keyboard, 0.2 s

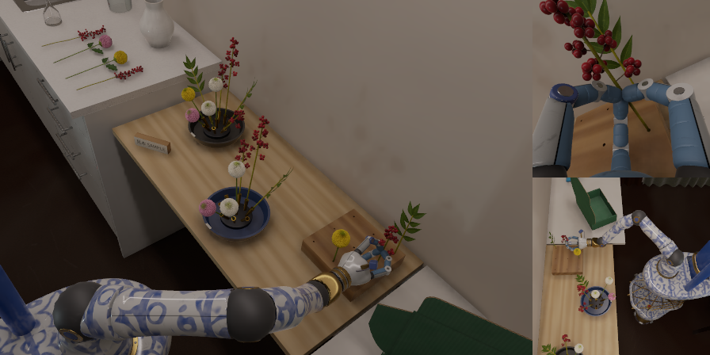R 372 984 710, 79 4 61, 27 87 -41, 1, tips 0 -7 132, 9 5 133, -7 3 132. Base. Camera 1911, 4 72 70, 100 -6 0

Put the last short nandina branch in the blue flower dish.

> r21 x1
